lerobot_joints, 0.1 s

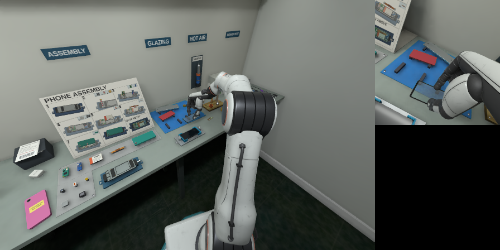R joints 24 23 85 23 71 -77, 682 -97 70, -9 26 -96, 93 37 1, 13, tips 21 42 177, 21 90 178, 10 63 92, -15 60 82, -31 59 75. Torso joints 329. Camera 23 131 581, 73 -22 -65, -29 -96 0
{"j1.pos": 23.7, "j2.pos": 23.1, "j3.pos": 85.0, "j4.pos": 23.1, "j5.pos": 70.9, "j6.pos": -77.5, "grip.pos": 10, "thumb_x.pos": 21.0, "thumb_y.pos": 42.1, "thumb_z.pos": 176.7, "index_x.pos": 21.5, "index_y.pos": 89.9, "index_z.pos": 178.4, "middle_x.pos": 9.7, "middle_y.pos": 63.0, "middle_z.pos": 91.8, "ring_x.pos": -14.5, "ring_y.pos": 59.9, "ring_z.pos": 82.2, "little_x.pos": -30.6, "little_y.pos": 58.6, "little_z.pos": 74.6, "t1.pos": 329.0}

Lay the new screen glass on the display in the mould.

{"j1.pos": 24.0, "j2.pos": 14.9, "j3.pos": 96.4, "j4.pos": 24.9, "j5.pos": 68.0, "j6.pos": -77.9, "grip.pos": 0, "thumb_x.pos": 22.0, "thumb_y.pos": 53.1, "thumb_z.pos": 173.7, "index_x.pos": 23.5, "index_y.pos": 78.9, "index_z.pos": 175.4, "middle_x.pos": 8.7, "middle_y.pos": 64.0, "middle_z.pos": 90.7, "ring_x.pos": -14.5, "ring_y.pos": 60.8, "ring_z.pos": 80.1, "little_x.pos": -30.6, "little_y.pos": 59.6, "little_z.pos": 72.6, "t1.pos": 328.9}
